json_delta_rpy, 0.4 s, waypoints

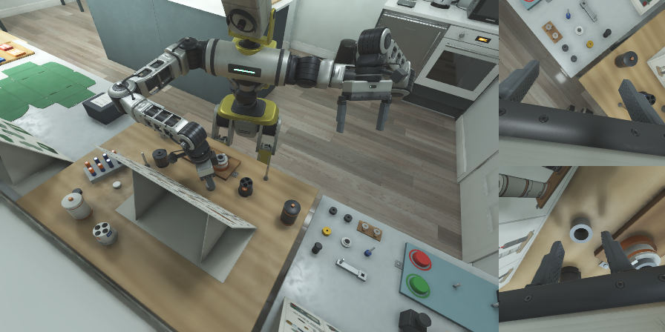R 426 -43 51, -9 15 -98, -86 -51 0, 52. L 337 373 304, 45 16 -88, 34 -94 0, 110. Base. Camera 901 140 704, -65 -7 -75, -19 98 7

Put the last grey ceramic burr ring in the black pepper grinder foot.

{"right": {"position": {"x": -0.1, "y": 0.2, "z": -4.1}, "rotation": {"roll": 0.0, "pitch": 0.0, "yaw": 0.2}}, "left": {"position": {"x": 0.8, "y": -0.5, "z": -0.2}}, "base": {"forward": -0.4, "left": 0.0, "turn_left": 0.0}}
